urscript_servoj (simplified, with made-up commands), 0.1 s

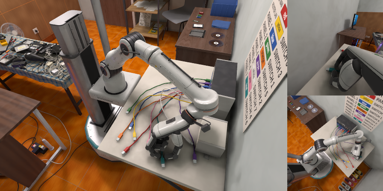R joints 24 38 68 -84 114 120, 549 -452 6, 7 -52 -85, -97 -23 6, 4, tips 25 48 154, 25 85 156, 9 62 105, -14 57 94, -30 56 84. Torso joints 309. Base. Camera 618 -735 698, -29 62 -73, 93 37 -5
servoj([0.4267, 0.6705, 1.1954, -1.4668, 1.9937, 2.1012])
rq_move(248)
set_thumb([0.025, 0.048, 0.154])
set_index([0.025, 0.085, 0.156])
set_middle([0.009, 0.062, 0.105])
set_ring([-0.014, 0.057, 0.094])
set_little([-0.030, 0.056, 0.084])
set_torso([0.309])
set_base([0.000, 0.000, 0.0000])

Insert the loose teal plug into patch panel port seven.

servoj([0.4297, 0.6817, 1.1908, -1.4669, 1.9905, 2.1048])
rq_move(247)
set_thumb([0.024, 0.048, 0.154])
set_middle([0.009, 0.062, 0.106])
set_little([-0.029, 0.055, 0.084])
